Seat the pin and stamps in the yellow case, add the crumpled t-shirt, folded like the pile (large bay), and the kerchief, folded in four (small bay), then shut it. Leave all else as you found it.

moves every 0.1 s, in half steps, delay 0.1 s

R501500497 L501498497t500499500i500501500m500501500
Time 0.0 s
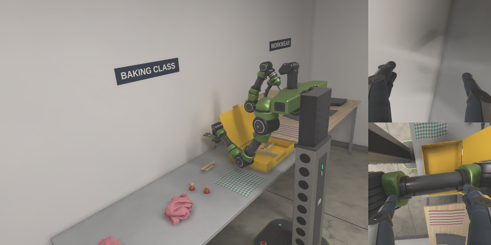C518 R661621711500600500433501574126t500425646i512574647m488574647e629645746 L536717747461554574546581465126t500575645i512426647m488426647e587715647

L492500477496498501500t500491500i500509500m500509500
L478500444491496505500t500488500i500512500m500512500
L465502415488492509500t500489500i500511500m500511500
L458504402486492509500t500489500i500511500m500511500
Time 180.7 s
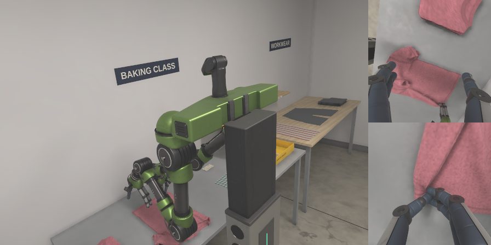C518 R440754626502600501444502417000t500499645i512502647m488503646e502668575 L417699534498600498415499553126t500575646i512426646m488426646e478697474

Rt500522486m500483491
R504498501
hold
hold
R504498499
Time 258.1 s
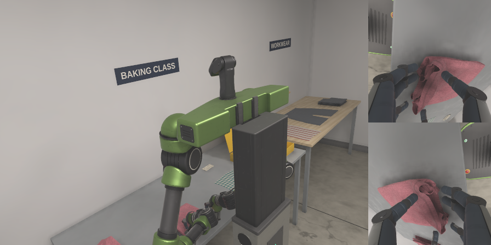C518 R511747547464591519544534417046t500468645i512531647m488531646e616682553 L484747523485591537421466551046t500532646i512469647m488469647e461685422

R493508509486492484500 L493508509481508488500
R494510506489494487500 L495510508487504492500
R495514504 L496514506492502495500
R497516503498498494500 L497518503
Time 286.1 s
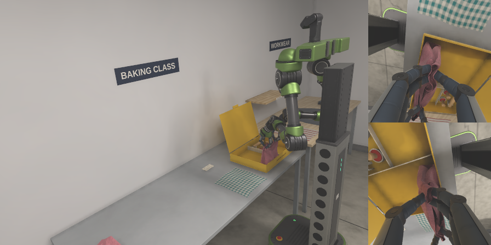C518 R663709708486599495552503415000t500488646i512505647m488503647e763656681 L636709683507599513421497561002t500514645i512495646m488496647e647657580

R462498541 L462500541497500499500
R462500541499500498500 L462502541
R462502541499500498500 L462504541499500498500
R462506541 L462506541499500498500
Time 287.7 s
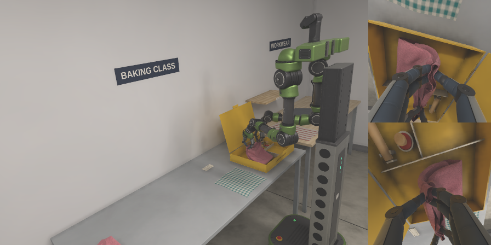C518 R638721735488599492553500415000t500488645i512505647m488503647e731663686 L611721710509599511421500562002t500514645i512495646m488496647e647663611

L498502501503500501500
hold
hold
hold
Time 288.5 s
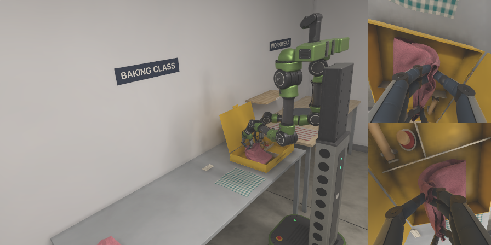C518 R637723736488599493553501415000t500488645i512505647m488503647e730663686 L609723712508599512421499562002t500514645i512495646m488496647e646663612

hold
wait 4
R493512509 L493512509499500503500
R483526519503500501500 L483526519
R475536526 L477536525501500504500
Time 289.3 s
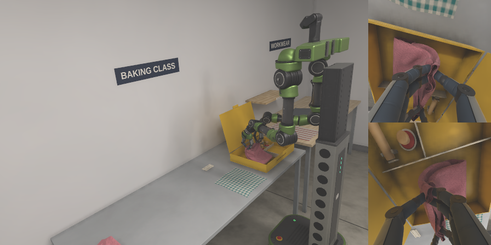C518 R636724737488599493553501415000t500488645i512505647m488503647e728663687 L609724712508599511421499562002t500514645i512495646m488496647e646663614

R474540528504502501500 L475540526
R477540525503502503500 L477540525503500503500
R478540523 L478542523
R482540519503500503500 L482540519503498503500
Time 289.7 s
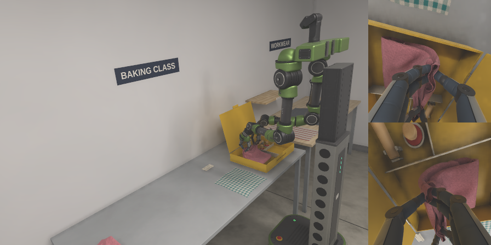C518 R632730741487599495553502415000t500488646i512505647m488503647e724663689 L605730717507599512421498562002t500514645i512495646m488496647e644663619

R482540519 L483540519503498503500
R485540518503500503500 L483540519
R485538516503500503500 L485540516503500503500
R488538513 L486538514503500503500
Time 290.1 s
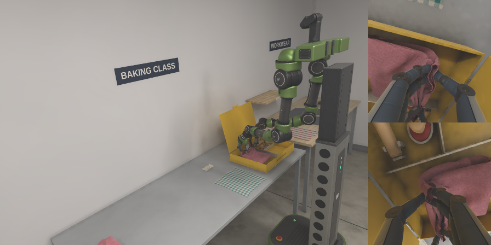C518 R628738745486599496552504415000t500488646i512505647m488503647e718663693 L601738721505599514421496561002t500514645i512495646m488496647e642662625

R488536513503502503500 L489536510503500503500
R491532510503502503500 L491532510503500503500
R493530509 L493528509
R492524507503500501500 L494524506503500501500
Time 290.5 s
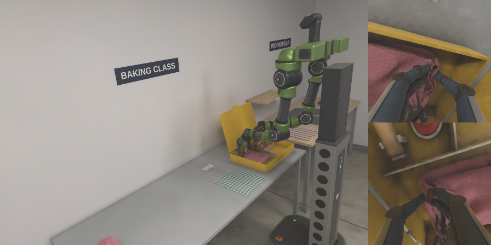C518 R626745748484599498552507415000t500488646i512505647m488503647e715662695 L599745723503599515421493561002t500514645i512495646m488496647e640662628

R494522506 L494522506
R497514503
L498506501
hold
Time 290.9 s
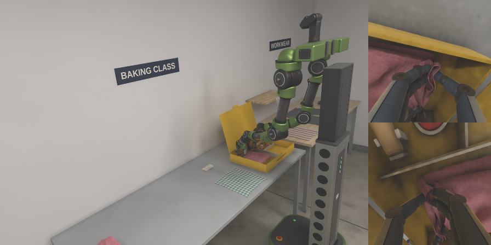C518 R625748749484599499552507415000t500488646i512505647m488503647e713662696 L598748725503599516421493561002t500514645i512495646m488496647e639661631

hold
hold
hold
hold
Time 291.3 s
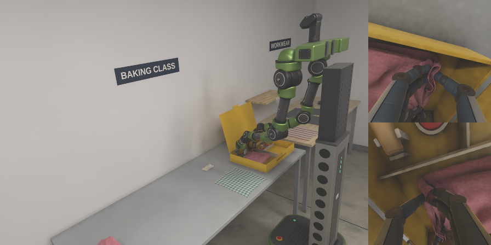C518 R625749749484599499552507415000t500488646i512505647m488503647e713662696 L598749725503599516421493561002t500514645i512495646m488496647e639661631

R502498499
hold
hold
hold
R502500499
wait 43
R502498499503500503500t500524488i500482491m500483491 L502500499503500503500t500476488i500517491m500518490
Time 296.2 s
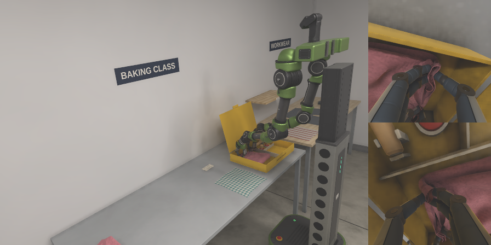C518 R625749749484599499552507415000t500488646i512505647m488503647e713662696 L598749725503599516421493561002t500514645i512495646m488496647e639661631

R500498500506500504500t500514493i500492495m500493495 L500500500506498504500t500485493i500507495m500508495
R500498500506502506500t500499498i500508498m500509498 L500500500506498506500t500500498i500492499m500492499
R498498501506502506500t500490500i500517500m500517500 L498498501506498506500t500509500i500484500m500483500
R498500501507502508500t500487501i500517500m500518500 L499498503506500506500t500511501i500483501m500483500
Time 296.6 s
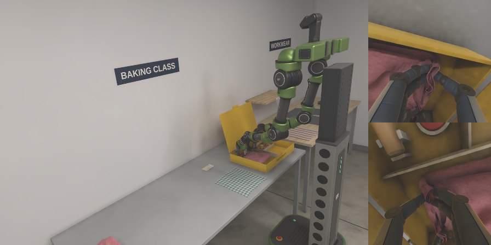C518 R625748749481598502551512415008t500486644i512511646m488510645e714662695 L597749725500598519421488560009t500515644i512489645m488489646e640662629

R498500501507502508500 L499498503506500506500t500510501
R498500501506502506500t500496500m500505500 L499498503506498506500t500504500i500495500m500495500
R498498501506500506500i500502500 L499498503509498507500t500501500i500498500
R499498503506500506500t500501500 L499498503509498507500t500499500
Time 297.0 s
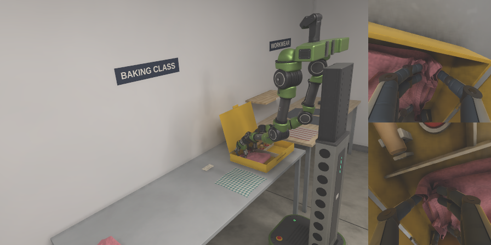C518 R624748750477597506550517415029t500476645i512522646m488522646e715662694 L597748726496597523421483558029t500524645i512478646m488478646e640662628

R499498503508502505500t500502500i500499500m500499500 L498498501506498506500t500498500i500501500m500501500
R497496503508502505500t500505498i500496499m500497499 L498498501506498506500t500495498i500504499m500504499
R497496503506502506500t500507498i500494499m500495499 L499498503506498506500t500493498i500506499m500506499
Ri500496499m500496499 Lt500495499i500504499m500504499
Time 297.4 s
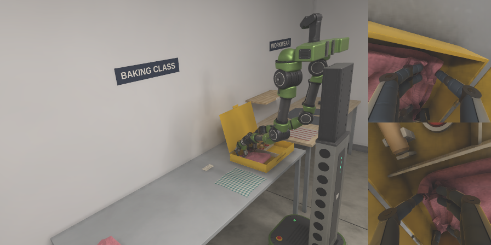C518 R623748751474596511548523415022t500481644i512519646m488520646e716662694 L596748726492596527421477557022t500520644i512481646m488481646e641662627

R500498500t500502500m500498500 L500498500t500499500
Ri500500501 Li500500501
Rt500498501m500501501 Lt500501501m500500501
Ri500501501 Lt500502501i500499501m500499501
hold
Rt500499501
R503488497t500499501 L501488497
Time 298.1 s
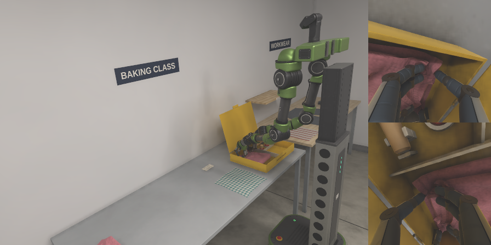C518 R623748751473596511548523415021t500481645i512518646m488519646e716662693 L596748727491596528421476556021t500520645i512482646m488482646e641662627

R506478494t500498500i500501500m500501500 L504478494499500498500i500499500m500499500
R508470493499500498500t500498500i500502500 L506470494t500501500i500498500m500498500
R508468493 L506468494497502499500
R506468494497500499500 L507468491497502499500
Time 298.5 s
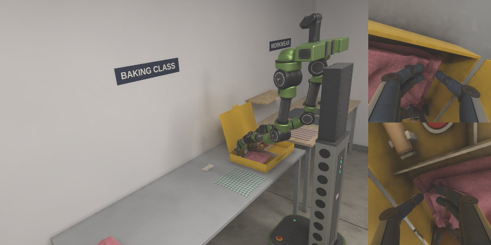C518 R624744750474596511548523415024t500479645i512520646m488520646e719663692 L597744726492596527421477557023t500520645i512481646m488480646e642663625

R507466491497498497500 L507466491
R515454488 L508454482497500497500
R526442484498498494500 L511440473495500498500
R534432481498500494500 L512432464493500498500
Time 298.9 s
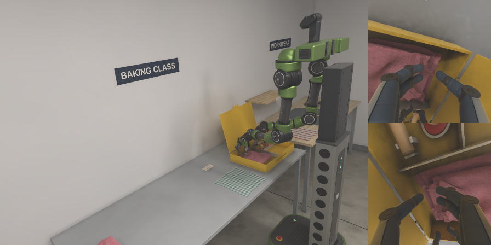C518 R626738749475596509549521415024t500479645i512520646m488520646e721663691 L598738724493596526421479557024t500521645i512480646m488480646e643663622

R537428480498500494500 L514428463
R536428481498500494500 L514428463496502499500
R535426485498498494500 L512426462493502498500
R533420499497498491500 L498418465489502498500
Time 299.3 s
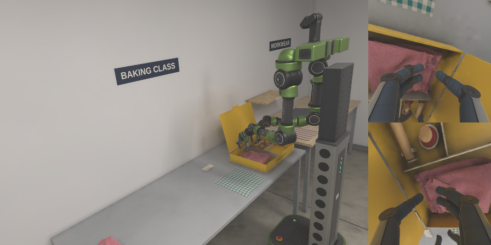C518 R632726746478597508550518415024t500479645i512520646m488520646e728663687 L600726717494597523421481558024t500521645i512480646m488480646e646663614

R533408516495498487500 L482410468486500497500
R533402526494498483500 L471402472483500495500
R531406527494498483500 L469406473483502495500
R524434519 L478432480
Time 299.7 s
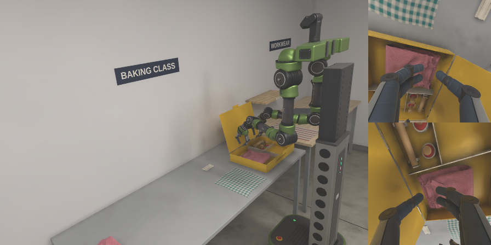C518 R638710748486599505552512415024t500479645i512520646m488520646e729663687 L597710712496599515421488560024t500521645i512480646m488480646e646663613

hold
hold
R501496497 L501496497498500501500
hold
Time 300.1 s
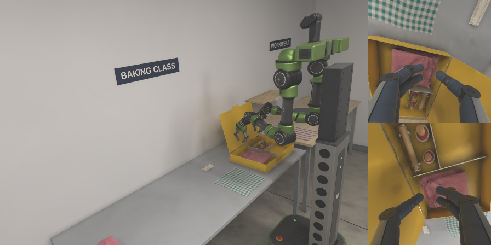C518 R640704750489599504552509415024t500479645i512520646m488520646e727663688 L595704710497599511421491561024t500521645i512480646m488480646e645663615

hold
hold
B499505500
B498514500
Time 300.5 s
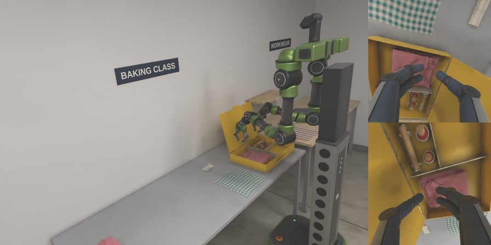C518 R639704750489599504552509415024t500479645i512520646m488520646e727663687 L595704710497599510421491561024t500521645i512480646m488480646e645663615

B497525500
B496535499
B495544499
B495551499
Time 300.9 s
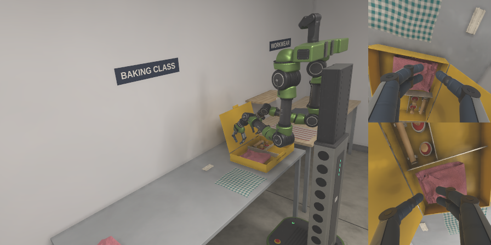C518 R631704739489599504552509415024t500479645i512520646m488520646e718663677 L586704699497599510422491561024t500521645i512480646m488480646e636663604

L499500496 B494557500
R502500499 B493561499
B493563499
B493564499
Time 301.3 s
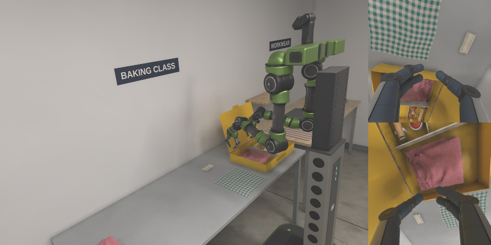C518 R613704720489599504552509415024t500479645i512520646m488520646e701663657 L568704680497599511422491562024t500521645i512480646m488480646e618663585

B493563499
B493560499
B494556500
B494550500
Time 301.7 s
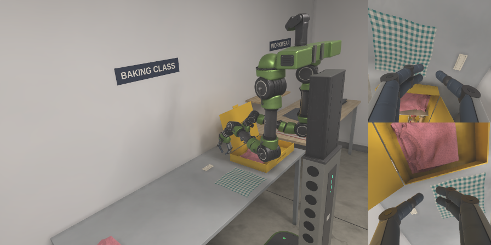C518 R596704700489599504552509415024t500479645i512520646m488520646e683663637 L550704660497599511422491562024t500521645i512480646m488480646e601663565

B495542499
B496533499
B498524500
B499514500
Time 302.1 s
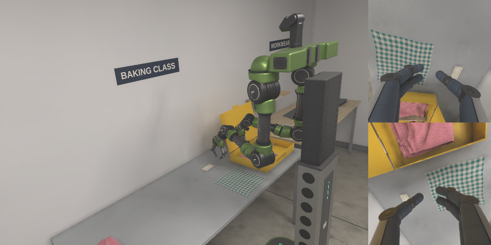C518 R586704689490599504552509415024t500479645i512520646m488520646e675663627 L541704649497599511422491562024t500521645i512480646m488480646e592663556

hold
hold
hold
hold
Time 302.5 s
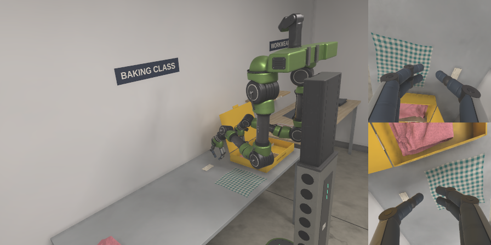C518 R585704688489599504552509415024t500479645i512520646m488520646e672663625 L540704649497599511422491562024t500521645i512480646m488480646e589663553

hold
hold
hold
hold
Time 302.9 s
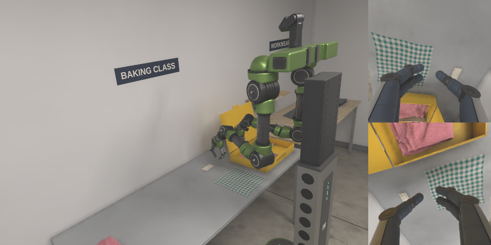C518 R585704688489599504552509415024t500479645i512520646m488520646e672663625 L540704648497599511422491562024t500521645i512480646m488480646e590663553

hold
hold
R502502499 L502502499
R501512497e498514501 L501512497e500514500
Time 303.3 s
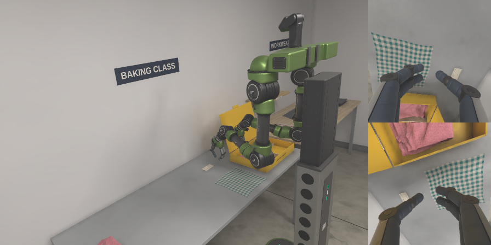C518 R585704688489599504552509415024t500479645i512520646m488520646e672663625 L540704648497599511422491562024t500521645i512480646m488480646e589663553

R501530497e498532501 L501530497e500532500
R501548497e500548500 L501548497e500548500
R501560497e500552500 L502560499e500552500
R502560499e500552500 L502560499e500552500
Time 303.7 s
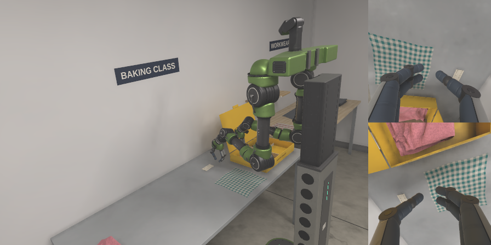C518 R585711688489599504552509415024t500479645i512520646m488520646e672670625 L540711648497599511422491562024t500521645i512480646m488480646e590670553

R502554499e500552500 L502556499e500552500
R502544499e498552501 L501544497e499552503
R501528497e496542501 L501528497e499542503
hold
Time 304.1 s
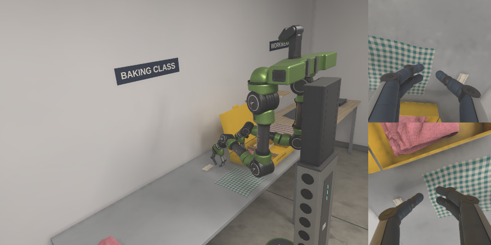C518 R585720688489599504552509415024t500479645i512520646m488520646e672679625 L540720648497599511422491562024t500521645i512480646m488480646e590679553

hold
hold
hold
R495526504499496498500 L497524503497502499500
R488550509498494494500 L494550506493502498500
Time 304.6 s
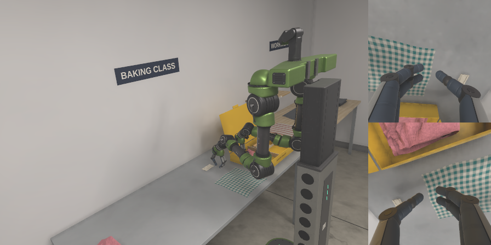C518 R585720688489599504552509415024t500479645i512520646m488520646e672680625 L540720648497599511422491562024t500521645i512480646m488480646e589680553

R483568512497492492500 L491568510491504499500
R481572513497492491500 L491572510491504499500
R481574513497490491500 L493574509493504498500
R483572512497490492500 L493572509493502498500
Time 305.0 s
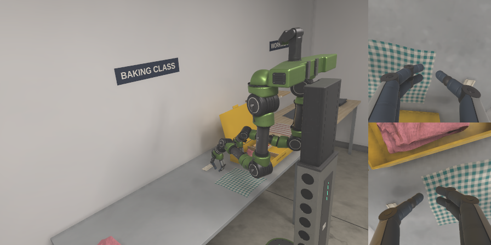C518 R583730690493600502556505417024t500479645i512520646m488520646e668680627 L538730650498600506423495564024t500521645i512480646m488480646e588680556

R483572511497490492500 L492572507493502498500
R484570510499492492500 L492570507491504499500
R490556508 L496556506
R495540504 L499540503
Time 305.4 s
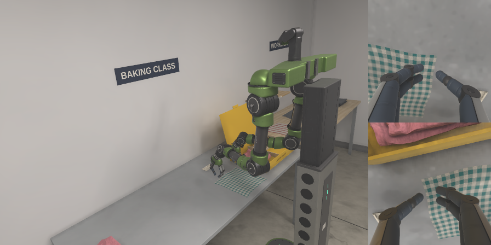C518 R579745692500600500561500421024t500479645i512520646m488520646e662679632 L537745651500600500424500565024t500521645i512480646m488480646e585679562

R498530501 L500528500
R499524498 L502526499
R499524498 L501526497
R500524500 L500524500
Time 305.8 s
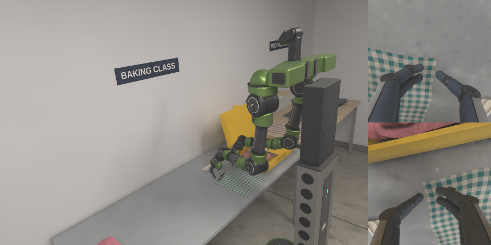C518 R579751692500600500561500421024t500479645i512520646m488520646e660679632 L536750652500600500425500566024t500521645i512480646m488480646e585679563

R500520500 L500520500
R502516499 L500516500
R502512499 L502512499
R504510499 L501508497
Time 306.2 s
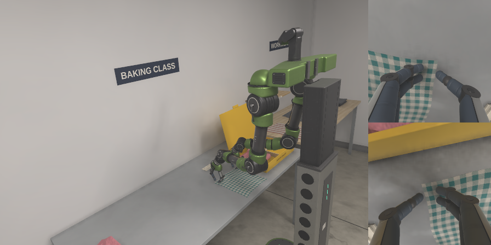C518 R578754693500600500561500421024t500479645i512520646m488520646e660678633 L536754652500600500425500566024t500521645i512480646m488480646e585679564

R502506499 L501506497
hold
Lt500501501
hold
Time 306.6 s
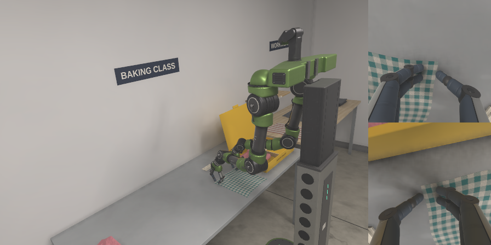C518 R579755693500600500561500421024t500479645i512520646m488520646e660678633 L536755652500600500425500566024t500521645i512480646m488480646e585679564

Lm500500501
Li500500501
hold
Rt500504500i500496500m500496500 Lt500495500i500504500m500505500
R503500497 L503502497i500505500
R502502495i500496500m500496500 Lt500494500i500505500m500505500
Rt500504500i500496500m500496500 L505502496t500495500i500505500m500505500
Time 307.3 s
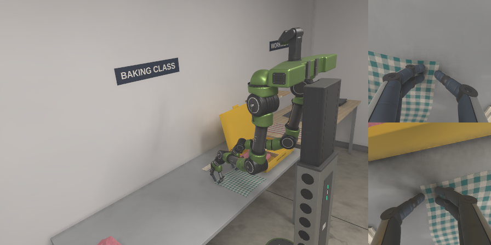C518 R579756693500600500561500421018t500482645i512517646m488517646e660678633 L536755652500600500425500566017t500517646i512484646m488484647e585679564

R502500495i500496500m500496500 L505502496t500495500i500505500m500505500
R504500494t500504500i500496500m500496500 L504502494t500495500i500505500m500505500
Rt500504500i500496500m500496500 L504502494t500495500i500505500m500505500
R505500496t500504500i500496500m500496500 L506502494t500495500i500505500m500505500
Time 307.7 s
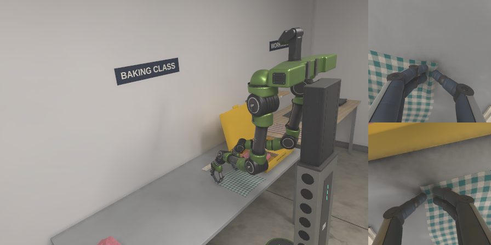C518 R579756692500600500561500421008t500487645i512512646m488512646e660679632 L537755651500600500425500566005t500511646i512489647m488490647e585679563

R503500497t500504501i500496501m500496501 Lt500494500i500505500m500505500
Rt500504500m500496500 Lt500494500i500505500m500505500
Rt500505500i500496500m500495500 Lt500494500i500506500m500505500
Rt500505500i500495500m500494500 Li500506499m500506499
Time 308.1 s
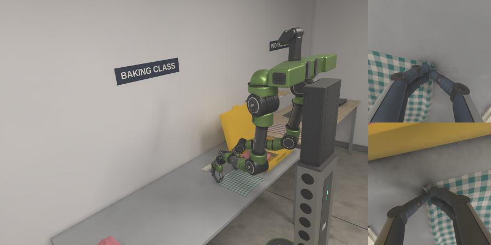C518 R580756691500600500561500421000t500491645i512508647m488508647e661679632 L537755651500600500425500566000t500507647i512493648m488493648e585679563

Rt500505500i500495500 Lt500499499i500507499m500507499
Rt500506500i500495500m500494500 Lt500488494i500509496m500509496
Rt500502499i500494499m500498499 Lt500480489i500515492m500515492
Rt500508496i500494497m500493497 Lt500473484i500520489m500520489
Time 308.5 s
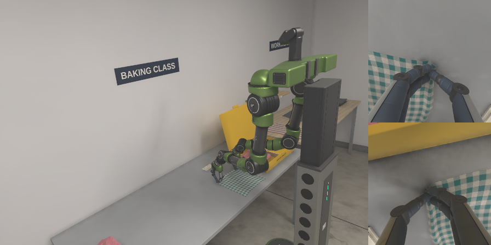C518 R579755691500600500561500421000t500493647i512506648m488506648e661679632 L538755651500600500425500566000t500506646i512495647m488495647e585679563

Rt500517492i500487494m500486494 Li500519490
Rt500524486i500482490m500480490
Rt500525485i500480490m500480489
Ri500481490
R502498499 L501500496
R504490499501500502500 L502492495501500502500
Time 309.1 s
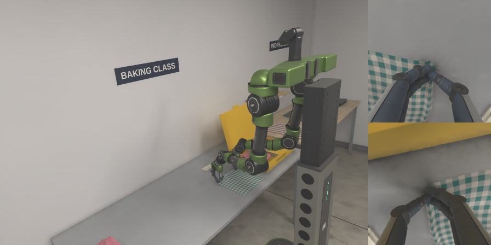C518 R579755691500600500561500421000t500495646i512504646m488505647e661679632 L538755651500600500425500566000t500505646i512496647m488495647e585679563

R504482499 L502484495503500501500
R504476499503502503500 L502480495503500503500t500476486
R503474497 L502476495503500503500
R505476496505502502500 L502476495503500503500
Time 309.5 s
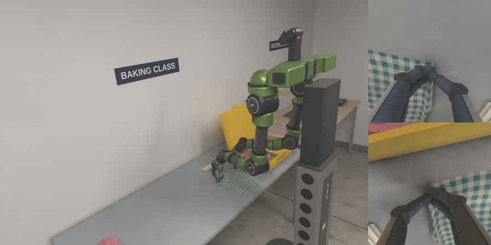C518 R580752691498600501561502421000t500495645i512504646m488505647e663679631 L538752651498600502425498566000t500503645i512499646m488495647e586679560

R503476497 L502476495503500503500
R503476497503502503500 L502476495503500503500
R502478499 L501482497
L501488497
